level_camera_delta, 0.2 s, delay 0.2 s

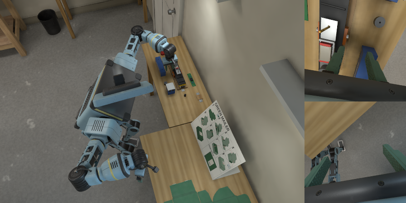R -112 1375 381, 0 100 0, -20 0 -98, 110. L 70 1537 1225, 1 100 1, -96 1 -26, 44. Base. Camera 1645, -4 86 51, 100 4 0

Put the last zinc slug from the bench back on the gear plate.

R500500500 L469562428499500500500 B500500500
